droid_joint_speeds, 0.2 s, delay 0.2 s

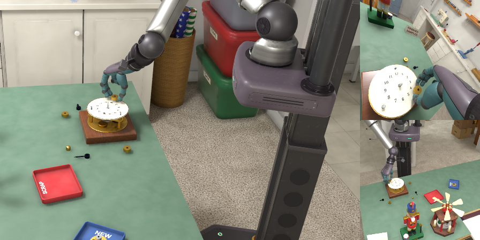R joints 46 69 47 116 44 -52 -59, 517 -59 99, 0 1 -100, 90 -43 0, 29, tips 15 25 124, 24 69 125, 6 68 125, -10 40 66, -22 40 59. Torso joints 843. Base. Camera 260 1416 977, 2 -84 -54, -99 -9 11

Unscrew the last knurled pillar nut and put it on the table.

[-0.35, 0.31, 0.26, -0.78, 1.14, -0.94, 1.05, 0.69, 0.000, 0.000, 0.000, 0.000, 0.000, 0.000, 0.000, 0.000, 0.000, 0.000, 0.000, 0.000, 0.000, 0.000, 0.000, 0.000, 0.000, 0.000, 0.00]
